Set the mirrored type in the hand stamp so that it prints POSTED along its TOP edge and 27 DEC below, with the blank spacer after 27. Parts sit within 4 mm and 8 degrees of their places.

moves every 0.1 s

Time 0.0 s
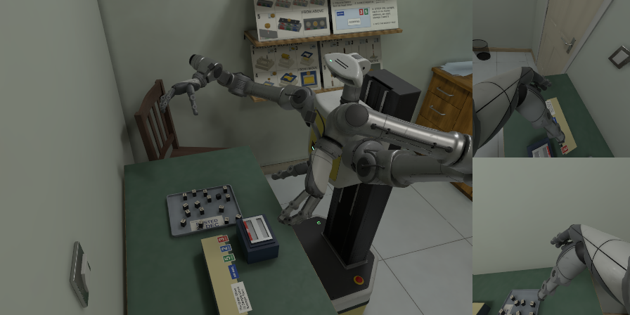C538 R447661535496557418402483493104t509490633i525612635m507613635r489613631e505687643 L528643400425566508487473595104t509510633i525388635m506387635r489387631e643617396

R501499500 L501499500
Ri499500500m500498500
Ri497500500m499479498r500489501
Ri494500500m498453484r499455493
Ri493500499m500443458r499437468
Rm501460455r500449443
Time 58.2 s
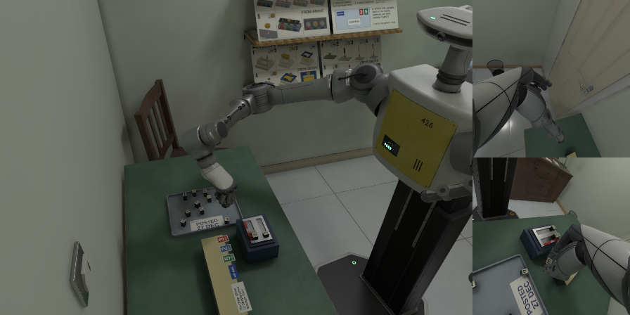C538 R493701451496600502579504439004t516536634i517564635m507549568r489546560e521649535 L575590326425566502479473594104t509510633i525388635m506387635r489387631e691564332

R534499480500462500500t501513496
R536500479501462500500t501513496
R537501478501463500500t501514496
R537502478501465500500t501514496e494496463
R536503479501470500500t501513496e493488467
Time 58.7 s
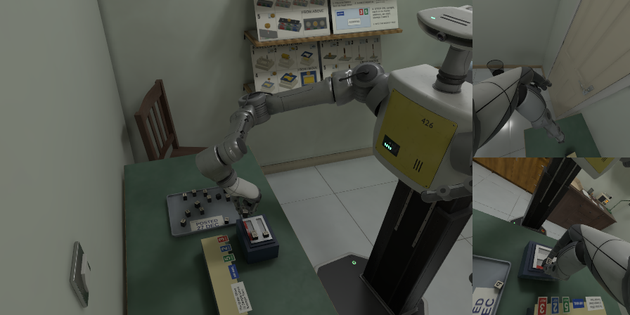C538 R511701440495600499600505500004t516536634i517564635m507549568r489546560e517649518 L575590326425566502479473594104t509510633i525388635m506387635r489387631e691564332

R532504481500477500500t501513495e495491472
R527505485500484500500t501513495e497494477
R521504489500492500500t501513496e497492484
R515503493t501513496e498494490
R508501497t501513496
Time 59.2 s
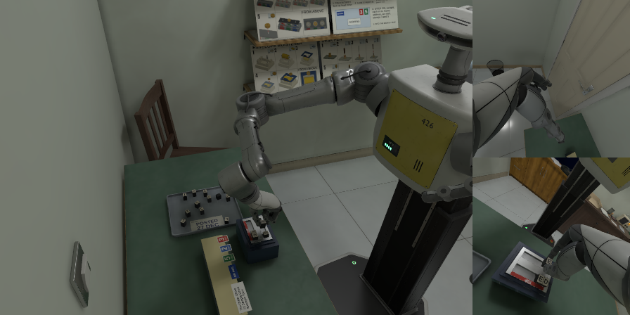C538 R523703432494600499597506524004t516536634i517564635m507549568r489546560e515645508 L575590326425566502479473594104t509510633i525388635m506387635r489387631e691564332

R503500500t501513496
Rt501513496
Rt501513496
Rt501513496
Rt501513496
Rt501513496
R500500502t501513496
Rt501513496
Rt501513496
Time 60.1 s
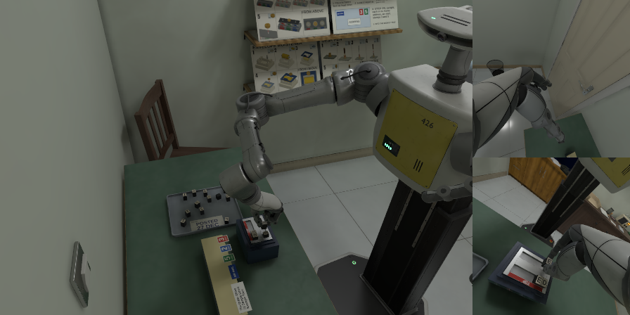C538 R524704432495600499597505524004t516536634i517564635m507549568r489546560e515645508 L575590326425566502479473594104t509510633i525388635m506387635r489387631e691564332

Rt501513496
Rt501513496
R502501502499500502500t501513496
R502503502498500505500t501513496
R503505502498500506500t501513496
R503505501498500505500t501513496
R503505500499500504500t501513496
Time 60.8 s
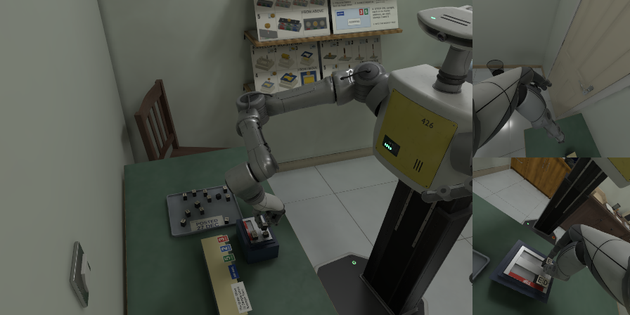C538 R524706432488599496596513524004t516536634i517564635m507549568r489546560e516646510 L575590326425566502479473594104t509510633i525388635m506387635r489387631e691564332

R502504500499500503500t501513496
R501504500499500502500t501513496
R501504501t501513496
Rt501513496
R501501502t501513496
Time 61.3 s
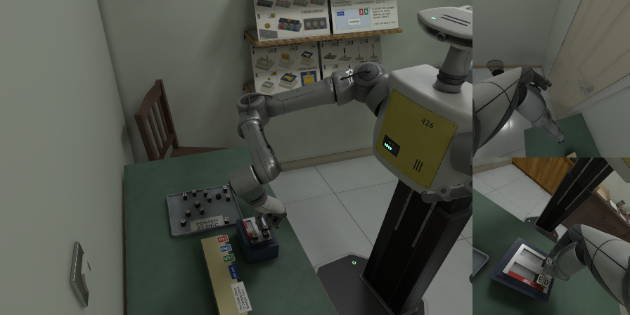C538 R525708432485599495596516524004t516536634i517564635m507549568r489546560e516647510 L575590326425566502479473594104t509510633i525388635m506387635r489387631e691564332

Rt501513496
R502500502t501513496
R502501501501500498500t501513496
R500502501502500495500t501513496
R497503500502500492500t501513496
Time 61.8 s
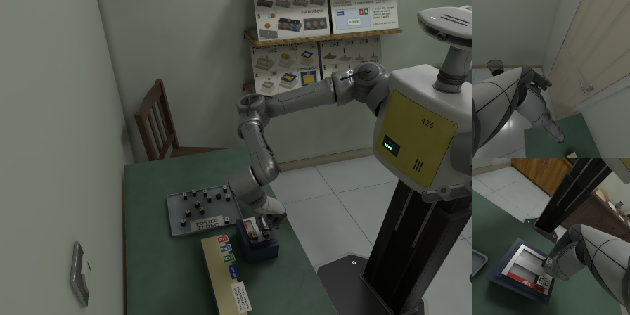C538 R525709432487599496596514524004t516536634i517564635m507549568r489546560e516648509 L575590326425566502479473594104t509510633i525388635m506387635r489387631e691564332

R496503500502500491500t501513496
R497503500502500492500t501513496
R498503501502500495500t501513496
R499502501t501513496
R500501501500500499500t501513496
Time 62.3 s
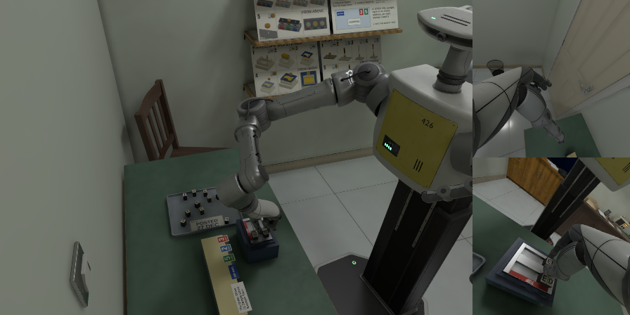C538 R524711432500600500597500524004t516536634i517564635m507549568r489546560e517649506 L575590326425566502479473594104t509510633i525388635m506387635r489387631e691564332

Rt501513496
R500499501t501513496
Rt501513496
Rt501513496
Rt501508498i502491497
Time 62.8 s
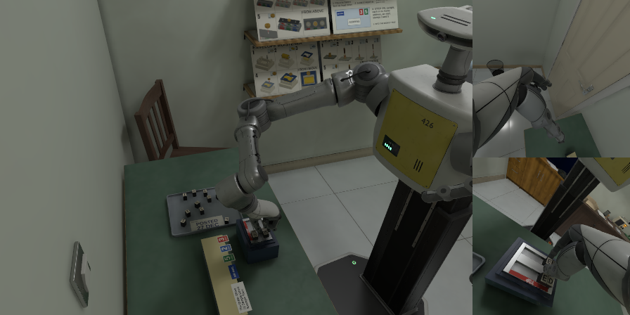C538 R524711432500600500597500524004t516536634i517564635m507549568r489546560e517649505 L575590326425566502479473594104t509510633i525388635m506387635r489387631e691564332

Rt500502499i500498499
Rt500499500i500501500
hold
Rt500499500i500501500
Rt500499500
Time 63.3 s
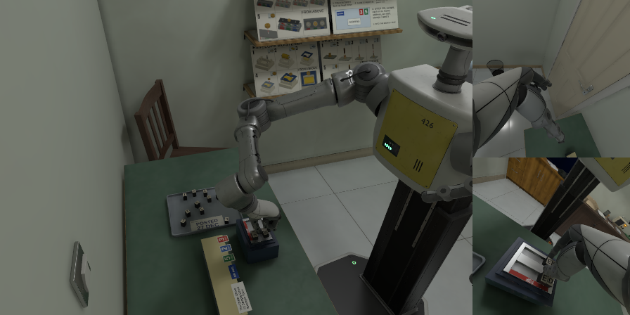C538 R524711432500600500597500524007t516534634i517566636m507549568r489546560e517649505 L575590326425566502479473594104t509510633i525388635m506387635r489387631e691564332

Rt499497500i499503500
Rt499496500
hold
Rt499496500
hold
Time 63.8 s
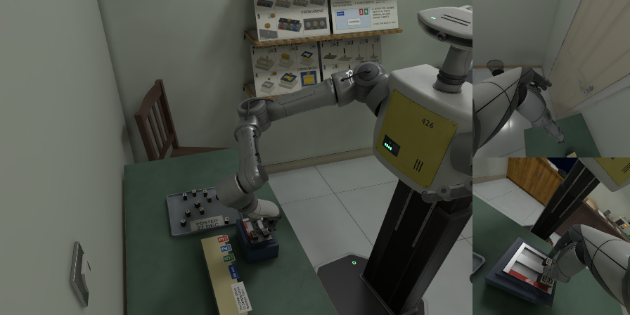C538 R524711432500600500597500524010t516533633i516569636m507549568r489546560e517649506 L575590326425566502479473594104t509510633i525388635m506387635r489387631e691564332

R502499501
R502497502t499496501
R502492502
R501485502500501500500t499497501
R499479504500503500500t500500501i500502500m500500502r500499503
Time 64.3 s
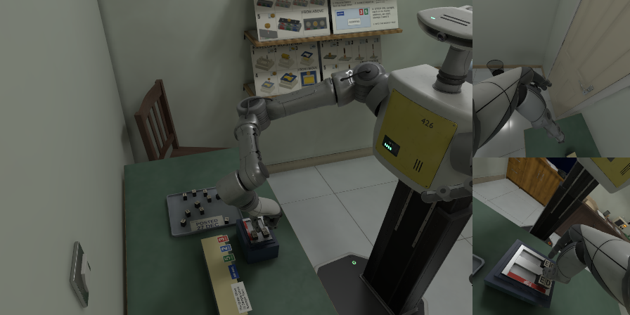C538 R524708432500600500597500524014t515529634i516569636m507549568r489546560e516648506 L575590326425566502479473594104t509510633i525388635m506387635r489387631e691564332

R496478508500508500500t500502500m500497505r500499506
R491482514500519500500m500500506r500499506e498489526
R486487519500529500500m500498506r500499506e500491536
R485492522500534499500m499500507r500499505e503493543
R486496522500537499500e507497547
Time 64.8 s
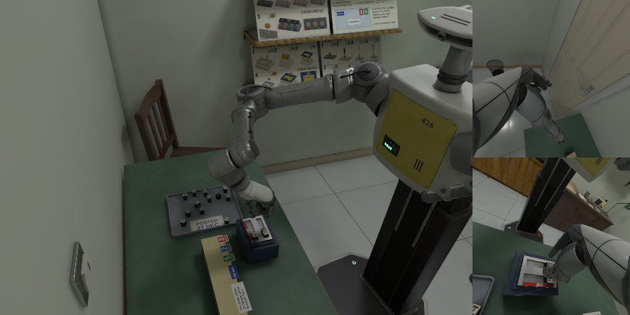C538 R519700439500600501599500487012t515530634i516572636m507546576r489544569e516643521 L575590326425566502479473594104t509510633i525388635m506387635r489387631e691564332

R488499521500538500500m500501504r500499502
R488499519500538500500
R489500518500538499500
R489500517501538499500
R490501517501538498500
